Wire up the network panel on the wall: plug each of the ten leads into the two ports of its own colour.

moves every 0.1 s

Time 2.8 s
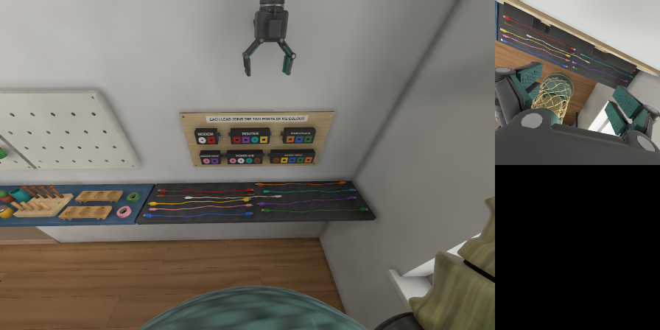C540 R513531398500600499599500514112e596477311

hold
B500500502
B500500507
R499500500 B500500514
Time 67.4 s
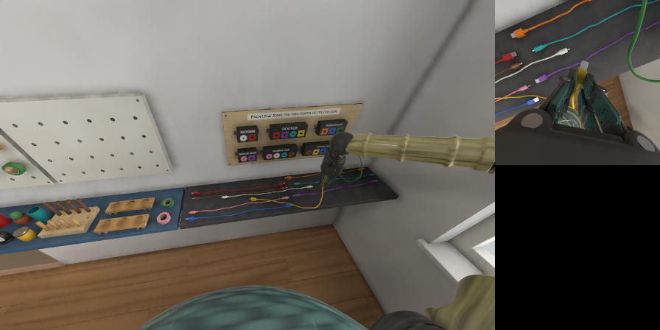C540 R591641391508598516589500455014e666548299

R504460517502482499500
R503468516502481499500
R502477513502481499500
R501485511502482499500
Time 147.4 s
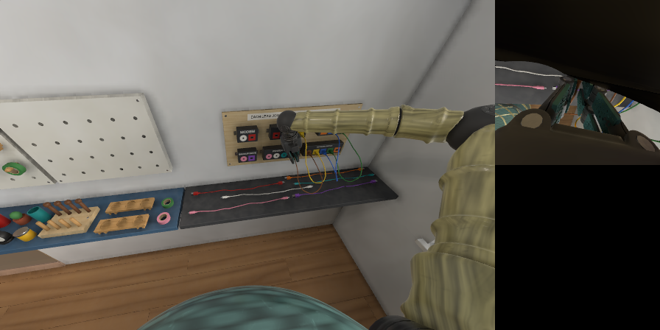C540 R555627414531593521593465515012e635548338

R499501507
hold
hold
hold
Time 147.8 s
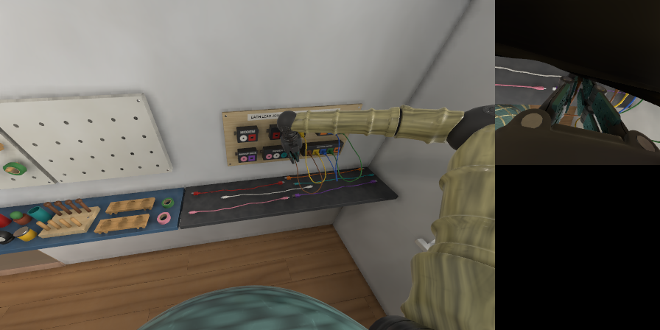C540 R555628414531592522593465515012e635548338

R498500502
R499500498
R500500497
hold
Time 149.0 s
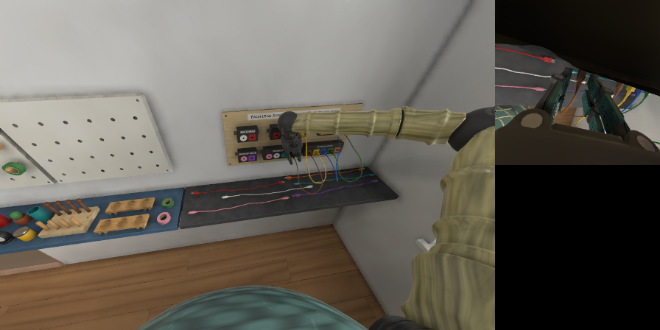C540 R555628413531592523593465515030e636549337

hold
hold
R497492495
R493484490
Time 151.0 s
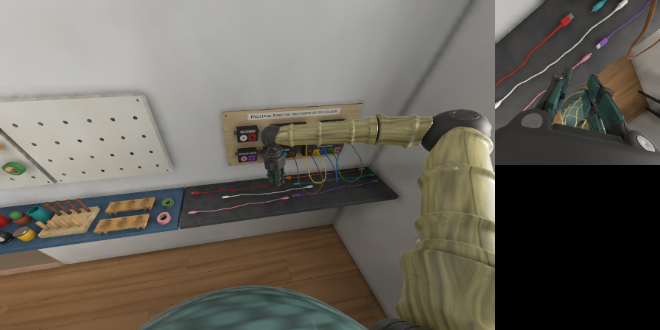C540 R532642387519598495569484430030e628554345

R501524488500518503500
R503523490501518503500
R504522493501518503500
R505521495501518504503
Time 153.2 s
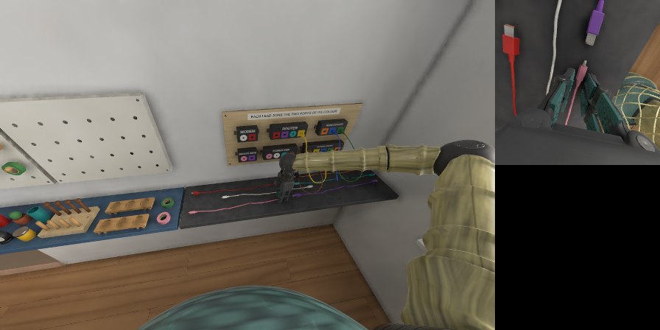C540 R543674389500600500519500402022e641571337

hold
R500501499500500500479
hold
hold
hold
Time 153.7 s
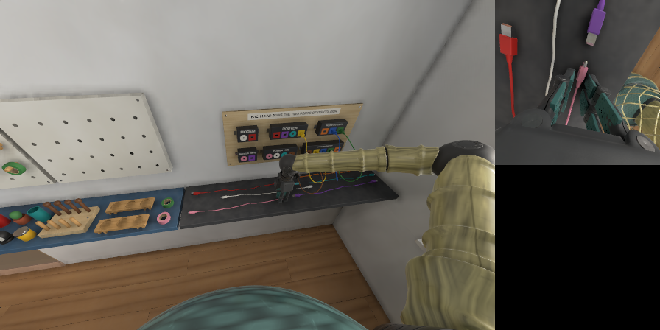C540 R543675389500600500519500402018e641571337

hold
hold
hold
hold
R499490500e505500496
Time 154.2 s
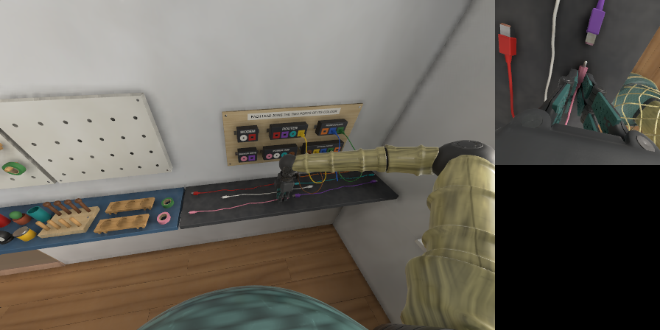C540 R543675389500600500519500402012e641571337

R499479500500499500500
R497470498500497499500
R493466496501494498500
R488462493501489496500e496482502
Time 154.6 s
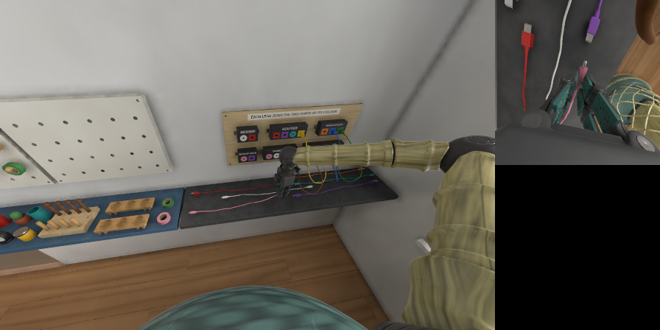C540 R541662388502600502526501403012e642567336

R485460491501484495500e492482505
R488467493501482496500e493485504
R492477495501481497500
R494481498501481498500
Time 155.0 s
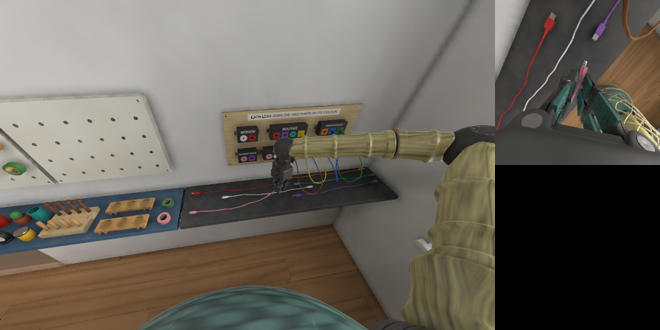C540 R537649385506600505551501414012e640560337

R495481498501481499500
R495480498501481499500
R495480499501481498500e501492498
R495480501501481498500e500494499
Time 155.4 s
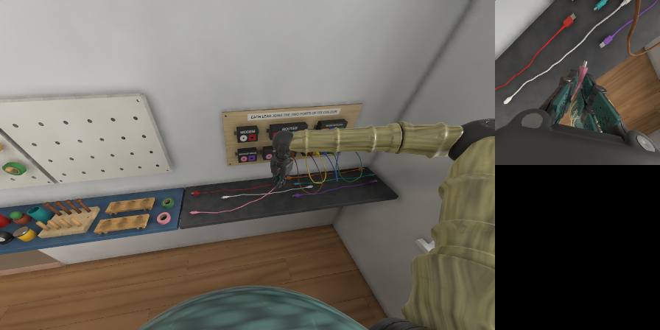C540 R535640385506599508574501433012e639556336

R495482501501481499500e500494498
R496484502501481499500e500494498
R496484503502481499500e500494498
R495485505502481499500e500495499
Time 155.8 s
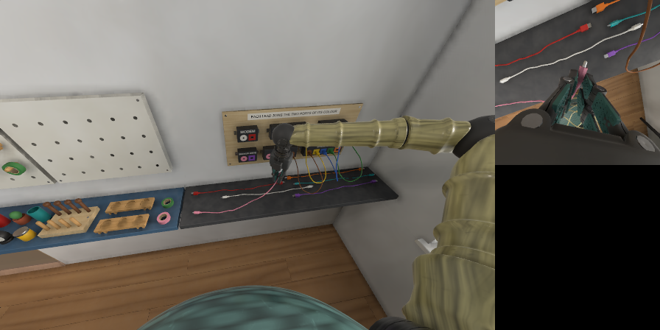C540 R533633386505599512590501457012e640553335

R495487506502481499500
R496489507502481499500
R497490508502481500500
R497491509502481500500
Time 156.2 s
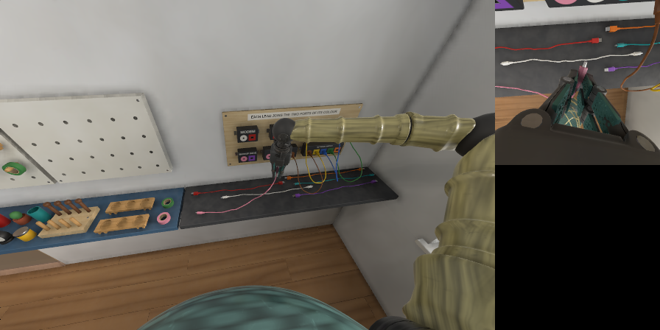C540 R531628389501599515599501484012e640551335

R497492509502481500500e501502499
R496494510502481499500e501502500
R496495512502482499500e500502501
R496495516501487500500
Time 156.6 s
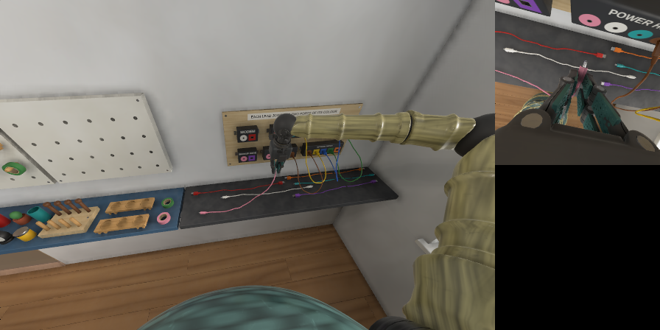C540 R530626394498598518599500512012e640551335

R495497520501493500500
R495500522
R496502520
R498501512
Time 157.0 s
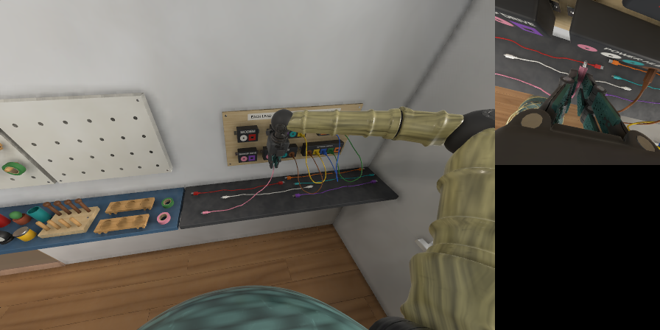C540 R528626403497598518599500515012e636551338

hold
R499499500
hold
hold
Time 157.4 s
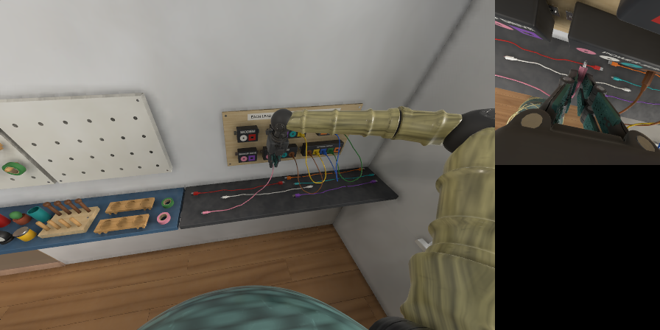C540 R528626403497598518599500515012e635551338

hold
hold
R498504504500499500500
R496508508e493506507
R496509510e493505507
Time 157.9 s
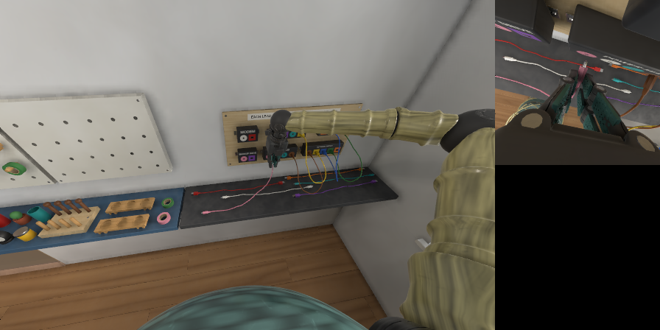C540 R527628405497598518599500516012e634552340

R497506509500500499500e494504506
R499502505e497502503
R499499503
R499495503
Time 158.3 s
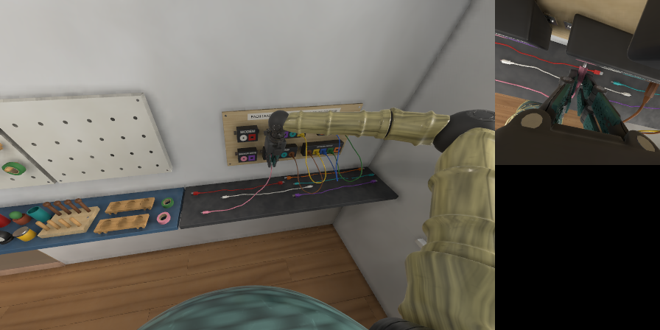C540 R527629408498598518599499516012e632552341

R498491503
R498492503
R498495504
hold
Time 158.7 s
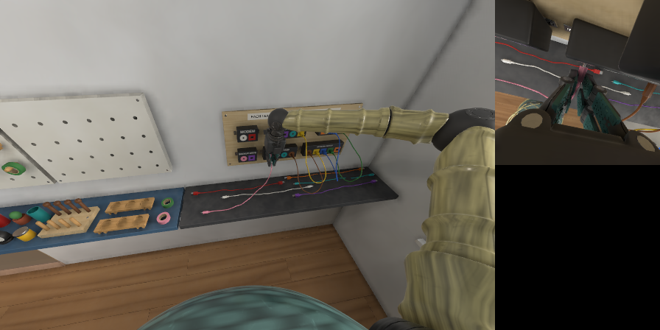C540 R526628408498599516599499516012e631552342

hold
R499497503502499501500
hold
hold
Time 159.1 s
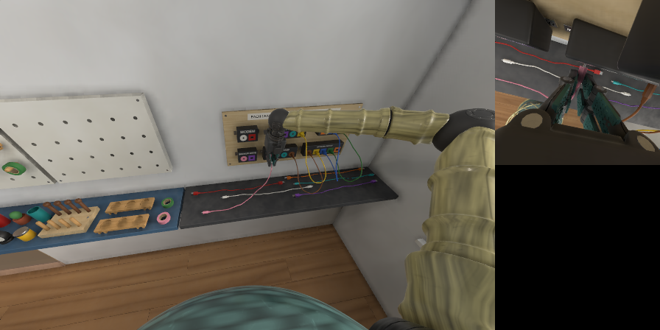C540 R527628408497599516599500516012e632552342

R498496505
R498495508
R498494510
R498494510
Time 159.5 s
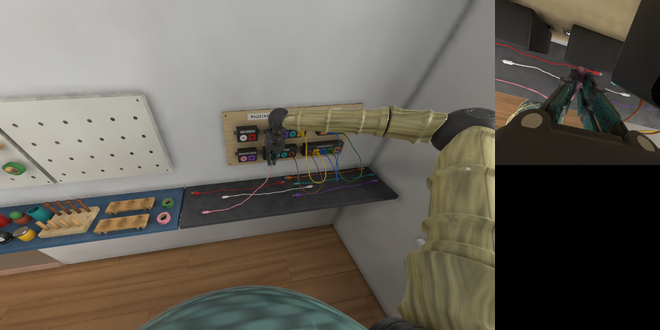C540 R526628409497599516599500516012e631551342

R499497508
R499501507
R499502507
R498501508
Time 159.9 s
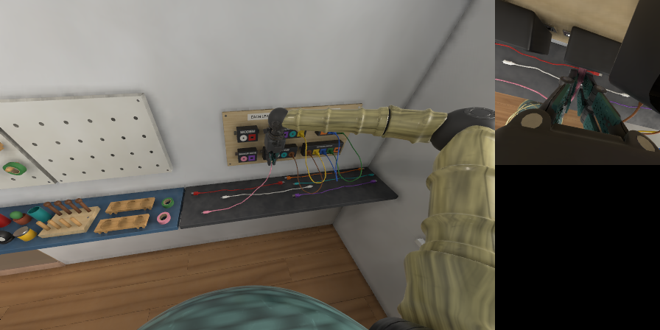C540 R526628410497599516599500516012e631551343

hold
hold
R499500503
R500500499e505503497
R500500498
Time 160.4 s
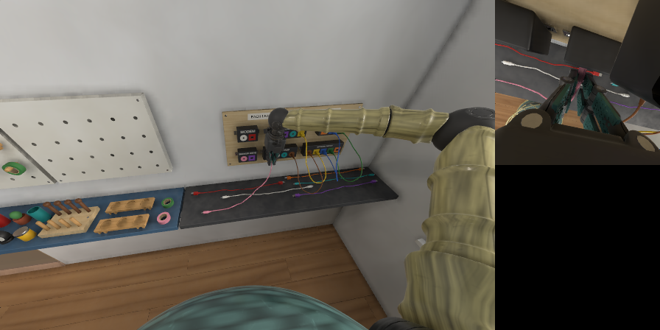C540 R527628409497598517599500516012e632552341

R500499498
R500499498
hold
R500499499
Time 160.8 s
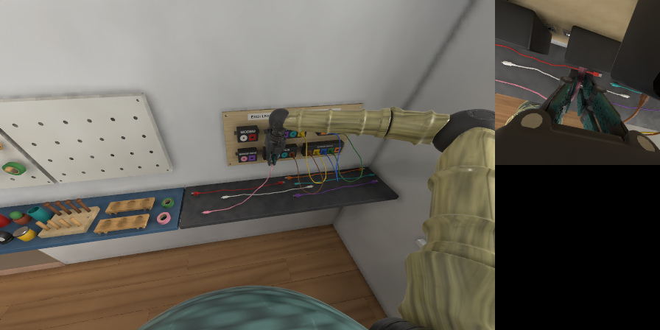C540 R527628409497598518599500516012e632552341

R499499503
R499499507
R499500504
R500500500501501500518
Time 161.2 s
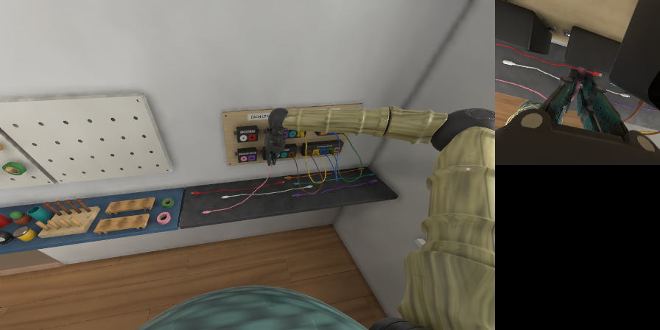C540 R526628410497599517599500516012e631552342

R499500499
R499500499501500500500
hold
R501499500
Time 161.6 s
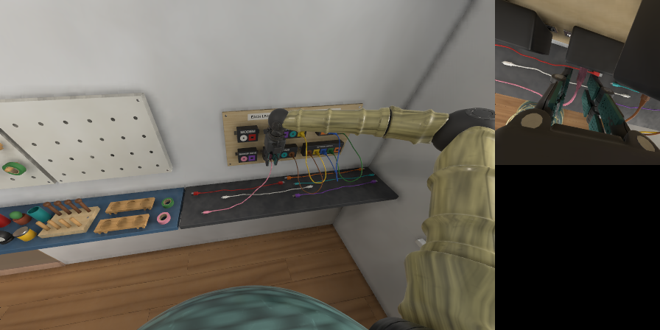C540 R526628409497598518599500516030e632552342

hold
hold
hold
R499490495
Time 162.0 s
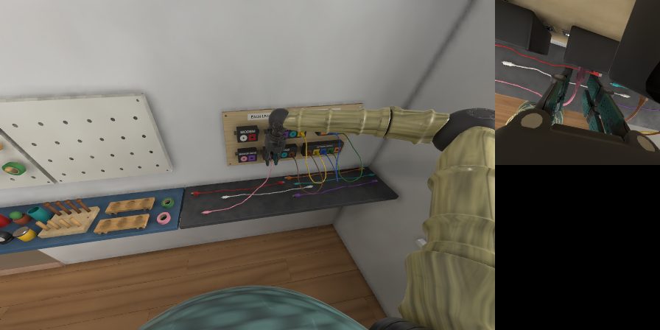C540 R527628409497598518599500516030e632552341

R499481490500499500500e504495495
R498479487499495499500
R496485487498490499500
R492489488497485499500
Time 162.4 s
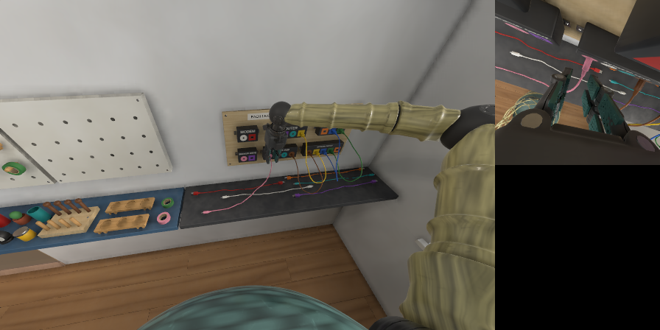C540 R525620404496599516596500526030e633549339

R489492486497482499500
R480498482497481499500e492501507
R471505479497481499500e487503512
R467511479498480499500e482503515
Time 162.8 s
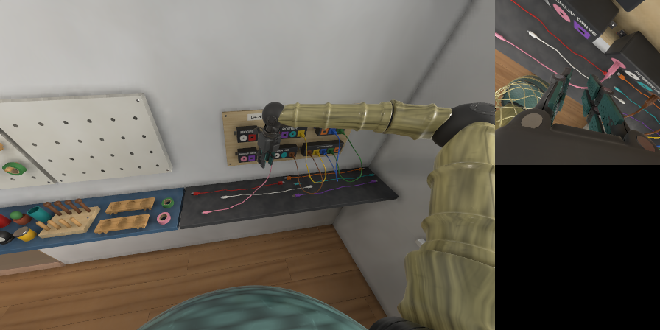C540 R516620396494599510585500553030e630549342

R466512480498480499500e479502516
R464515479498481498500e476503518
R460517478499481498500e472504520
R456521477499481499500e467506522
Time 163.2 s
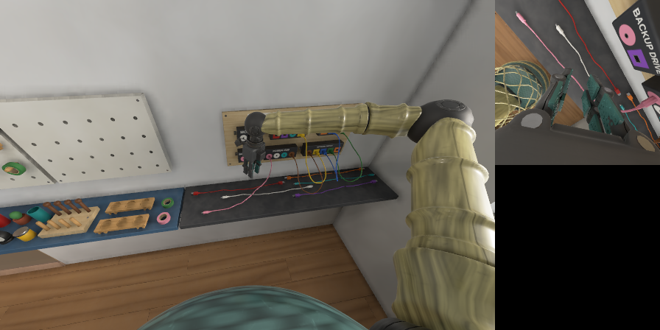C540 R500627387494600506566499575030e619550350

R455524478499481499500e463508523
R455528480499481499500e461511523
R457530482498482499503e459514522
R461529484499482499500e463514519
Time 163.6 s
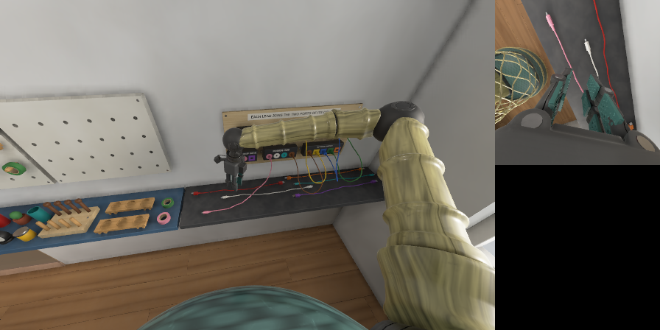C540 R483638379495600503546500589030e602554360

R466527487500481499505e465514516
R470526490500481499500e469513513
R472527491499481499500e468514512
R472527492500481499500e469515511
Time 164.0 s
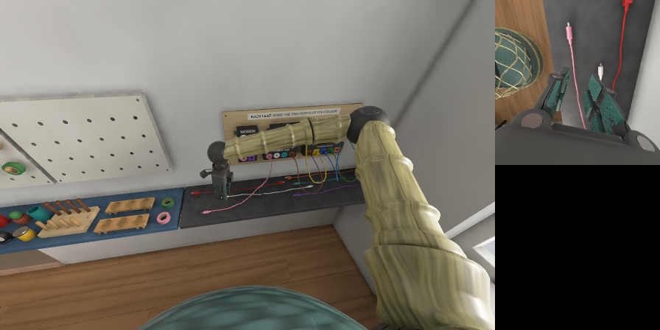C540 R469649374497600500518500598035e587560366

R472528493500481498505e466517511
R472530494500481498500e465519510
R473530494500482499500e466518508
R479525495500486499500e475513505
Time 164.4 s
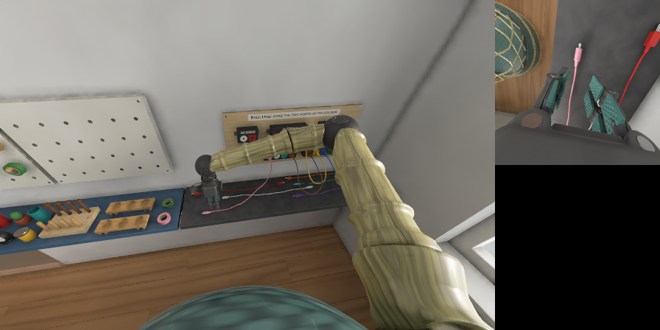C540 R456665371500600499487501599040e572568370

R485517497500490500500e481510503
R492508498500495500500e493505501
Re498501501
hold
